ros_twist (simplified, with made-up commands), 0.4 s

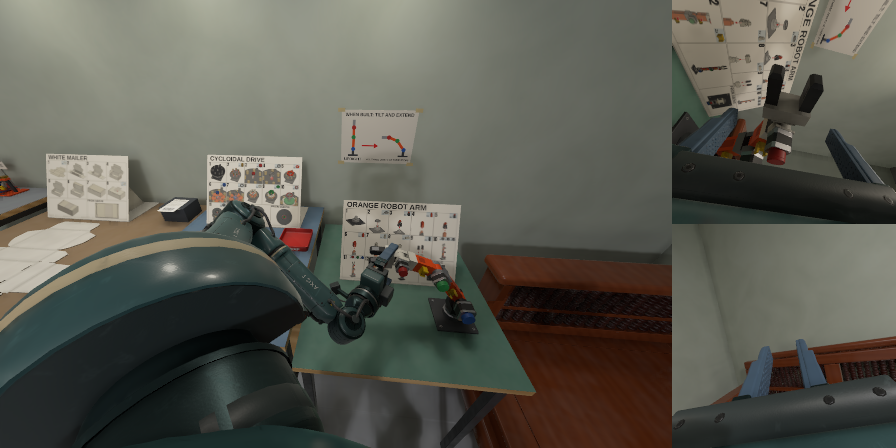R 473 -519 456, 88 -34 33, -36 -93 -1, 31. L 463 321 234, 96 28 0, 0 0 100, 110. Base. Head 52 33. Camera 85 70 648, 52 66 -55, 78 -62 0

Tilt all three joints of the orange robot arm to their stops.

right_twist: {linear: {x: 0.000, y: 0.000, z: 0.000}, angular: {x: 0.00, y: 0.00, z: 0.00}}
right_gripper: {position: 0.031}
left_twist: {linear: {x: -0.094, y: -0.100, z: 0.057}, angular: {x: 0.00, y: 0.00, z: 0.00}}
left_gripper: {position: 0.110}
cmd_vel: {linear: {x: 0.000, y: 0.000}, angular: {z: 0.000}}
head: {pan: 0.00, tilt: 0.00}
